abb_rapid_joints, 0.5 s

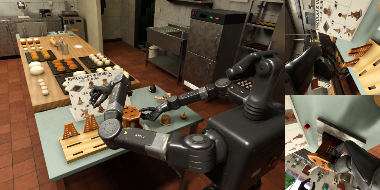R joints 87 19 -115 73 3 13 -99, 597 84 121, 34 92 19, 10 16 -98, 5, tips 14 35 125, 23 55 125, 7 54 125, -10 43 56, -22 41 51. L joints 78 35 -60 77 20 -92 12, 638 363 237, 0 68 -73, -100 -1 -1, 23, tips 15 -28 124, 23 -66 126, 7 -66 126, -10 -40 66, -21 -39 59. Torso joints 334. Base. Camera -277 630 812, 74 -47 -48, -52 -86 4
T_ROB_R: MoveAbsJ [86.8,19.2,-115.5,73.0,3.5,13.2,-98.5], vmax, fine, tool0;
T_ROB_R: g_MoveTo 5.1;
T_ROB_R: Set_thumb [14.4,34.7,124.8];
T_ROB_R: Set_index [23.0,55.0,125.2];
T_ROB_R: Set_middle [6.9,54.5,125.0];
T_ROB_R: Set_ring [-9.9,42.7,56.1];
T_ROB_R: Set_little [-21.8,41.3,50.9];
T_ROB_L: MoveAbsJ [77.6,35.0,-60.4,77.2,20.3,-92.2,12.2], vmax, fine, tool0;
T_ROB_L: g_MoveTo 22.5;
T_ROB_L: Set_thumb [14.8,-28.2,124.2];
T_ROB_L: Set_index [23.4,-65.9,125.6];
T_ROB_L: Set_middle [6.7,-65.6,125.7];
T_ROB_L: Set_ring [-10.0,-40.0,66.0];
T_ROB_L: Set_little [-21.2,-38.6,59.5];
Set_torso [334.2];
Set_base [0.0,0.0,0.0];

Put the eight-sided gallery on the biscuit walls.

T_ROB_R: MoveAbsJ [88.3,19.5,-116.0,74.2,3.6,12.9,-97.5], vmax, fine, tool0;
T_ROB_R: g_MoveTo 0.0;
T_ROB_R: Set_thumb [14.7,53.5,117.9];
T_ROB_R: Set_index [22.1,50.1,123.5];
T_ROB_R: Set_middle [5.4,45.8,121.5];
T_ROB_R: Set_ring [-10.1,42.1,55.9];
T_ROB_R: Set_little [-21.1,40.5,51.6];
T_ROB_L: g_MoveTo 22.7;
T_ROB_L: Set_thumb [14.8,-27.5,124.2];
T_ROB_L: Set_index [23.4,-65.7,125.6];
T_ROB_L: Set_ring [-10.1,-39.9,66.0];
T_ROB_L: Set_little [-20.9,-38.7,59.6];
Set_base [0.0,0.1,0.0];
